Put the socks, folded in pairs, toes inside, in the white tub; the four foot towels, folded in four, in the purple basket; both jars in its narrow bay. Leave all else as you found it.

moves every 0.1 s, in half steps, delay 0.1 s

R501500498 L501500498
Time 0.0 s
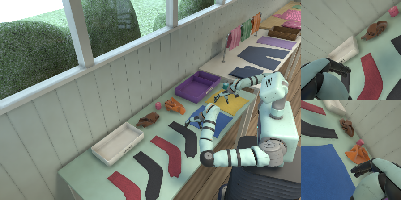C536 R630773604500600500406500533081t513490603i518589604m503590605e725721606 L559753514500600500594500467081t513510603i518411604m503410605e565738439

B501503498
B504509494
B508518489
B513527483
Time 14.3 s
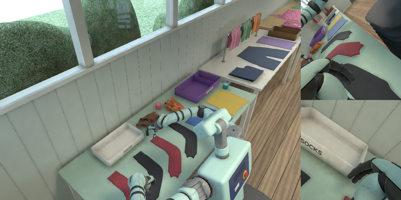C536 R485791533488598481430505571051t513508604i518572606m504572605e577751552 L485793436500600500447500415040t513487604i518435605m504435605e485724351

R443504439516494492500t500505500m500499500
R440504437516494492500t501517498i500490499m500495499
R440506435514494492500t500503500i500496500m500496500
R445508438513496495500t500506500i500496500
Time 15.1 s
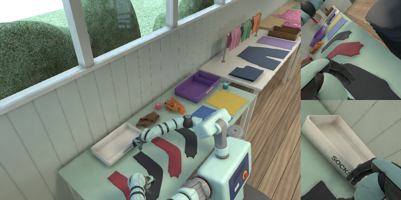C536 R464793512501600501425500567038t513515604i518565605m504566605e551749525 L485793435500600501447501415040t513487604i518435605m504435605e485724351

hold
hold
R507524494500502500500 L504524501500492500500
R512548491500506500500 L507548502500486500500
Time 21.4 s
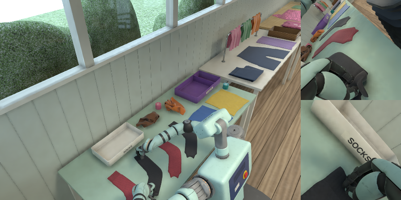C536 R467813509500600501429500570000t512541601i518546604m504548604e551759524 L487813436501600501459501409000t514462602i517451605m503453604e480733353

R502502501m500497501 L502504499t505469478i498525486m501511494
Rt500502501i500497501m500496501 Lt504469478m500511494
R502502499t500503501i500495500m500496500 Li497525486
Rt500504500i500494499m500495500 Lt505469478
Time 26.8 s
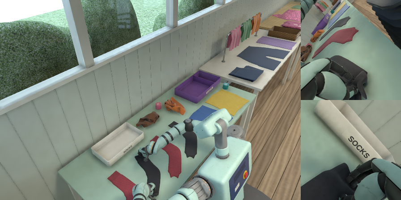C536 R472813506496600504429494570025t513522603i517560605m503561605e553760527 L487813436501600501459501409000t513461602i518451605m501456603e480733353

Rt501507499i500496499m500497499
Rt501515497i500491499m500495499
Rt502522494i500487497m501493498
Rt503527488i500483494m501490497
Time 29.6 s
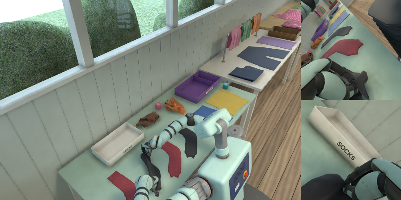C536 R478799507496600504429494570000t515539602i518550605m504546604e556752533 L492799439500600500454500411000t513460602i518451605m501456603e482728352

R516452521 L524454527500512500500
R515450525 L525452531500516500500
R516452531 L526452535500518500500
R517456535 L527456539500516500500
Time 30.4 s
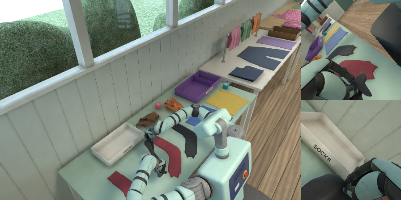C536 R485780520496600504429494570000t515539602i518550605m504546604e565741543 L503780455500600500436500423000t513461602i518451605m501456603e471736366

R532496543 L537494546e474514567
R539498548 L542498549e477508572
R542496551 L545498552502498499500e481510579
R545496554 L545496554e484514581
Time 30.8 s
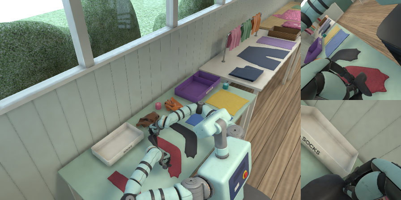C536 R492778530496600504429494570000t515539602i518550605m504546604e574740550 L511779466500600500436500423000t513461602i518451605m501456603e465739382

R546500558 L548498556502498499500e490510587
R549500560 L548498558e497504590
R551498559 L550498557500498500500e503502590
R551498559 L550498557500496500500
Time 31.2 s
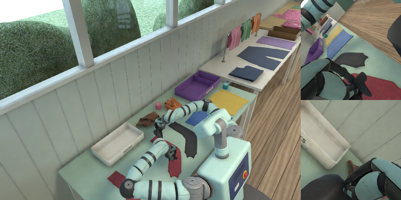C536 R503778543496600504429494570000t515539602i518550605m504546604e587741557 L522778479500600500437500422000t513461602i518451605m501456603e462741401

R550498557 L550500555502496499500
R550500555 L549500553502496499500
R549500553 L549500551502496499500
R549500551 L548500549502496499500
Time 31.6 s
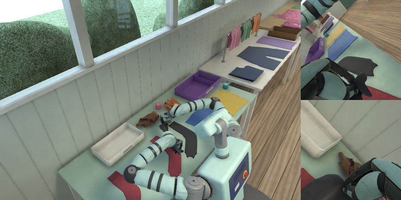C536 R514778556496600504429494570000t515539602i518550605m504546604e602741561 L533778492500600499439499421000t513461602i518451605m501456603e465740421

R548500548 L548500548502496499500
R549502545 L549500545502494499500
R552502542 L550502543502494499500
R554502540 L552502540502494499500
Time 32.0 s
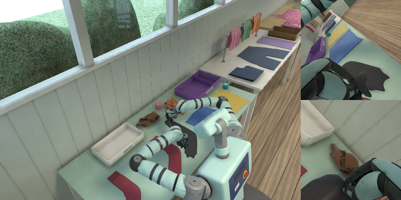C536 R525778567496600504429494570000t515539602i518550605m504546604e615741562 L543778502500600499442499418000t513461602i518451605m501456603e472738436

R554502540 L553504538502492499500
R555502537 L555504537502492499500t506467477
R557504535 L557504535502492499500
R557504535 L558504532502490499500i498528484m503510494
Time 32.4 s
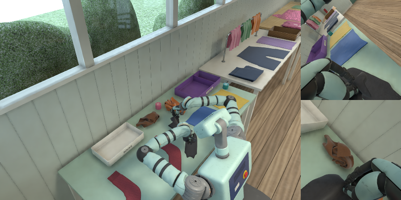C536 R535778575496600504429494570000t515539602i518550605m504546604e628740561 L554779510500600499446499416000t513461602i518451605m501456603e481736449

R559504534 L558504532502490499500
R560506532 L558504530502490499500i498529484m503511494
R560506530 L558504530502490499500
R559504528 L559506528502488499500
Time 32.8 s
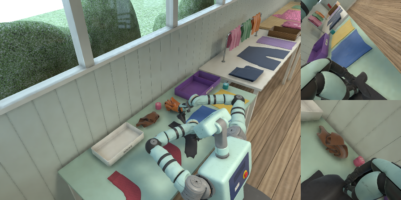C536 R548780583496600504429494570000t515539602i518550605m504546604e641736558 L567780518500600499453499412000t514460602i518451605m502456604e493734460

R556504525 L556506525502488499500
R535502514 L535504514
R511500503 Lt504467476
R499500498
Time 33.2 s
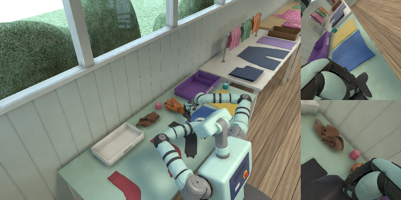C536 R560781589496600504429494570000t515539602i518550605m504546604e650732553 L579781524499600500459499409000t515461602i519451606m505455604e504733467

L498498499501500498500
hold
hold
hold
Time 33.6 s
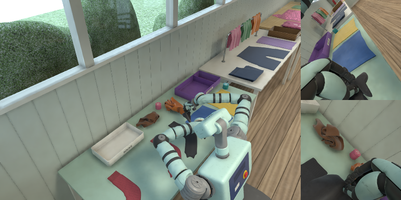C536 R559781589496600504429494570000t515539602i518550605m504546604e650732553 L578781524500600500459500409000t515461602i519451606m505455604e504733466

R499500496 L499500496
R498500494 L497500497
hold
hold
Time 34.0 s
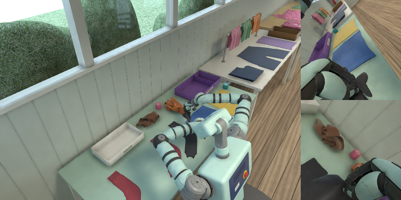C536 R559781589496600504429495570000t515540602i518550605m504546604e650732553 L578781524500600500459500409000t515461602i519451606m505455604e503733466

R499498498
hold
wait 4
R494516493 L494516493
R487532489 L487532489
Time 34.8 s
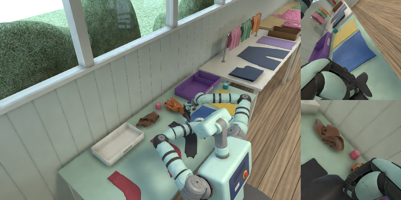C536 R559781589496600504429495570000t515540602i518550605m504546604e650732553 L578781524500600500459500409000t515461602i519451606m505455604e503733466

R482538488 L482538488
R480538487 L480538487
R476536486 L476538488
R472538487e473520515 L472540487
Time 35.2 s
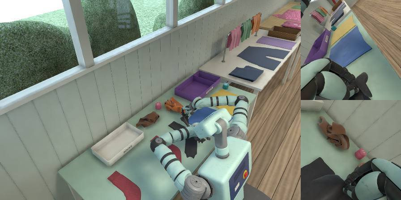C536 R555790586496600504429495570000t515540602i518550605m504546604e647737556 L574790521501600500459501409000t515461602i519451606m505455604e499738465

R468538488e469524514 L468540488
R466536488 L466538490
R470536487 L470536489
R474540486 L474538486
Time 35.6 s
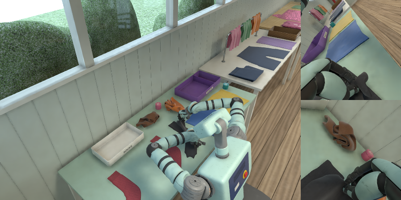C536 R548797585496600504429495570000t515540602i518550605m504546604e640742559 L567797520501600500459501409000t515461602i519451606m505455604e494745461

R475534490 L475534490
R480530493 L480532493
R486526493 L484528494
R490522492 L490524492
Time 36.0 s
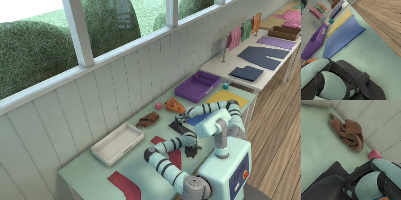C536 R543806583496600504429495570000t515539602i518550605m504546604e634749560 L561806518501600500459501409000t515461602i519451606m505455604e489751458

R492520494 L492520494
R493518496 L495518495
R495516497 L495516497
R497512497 L498512499
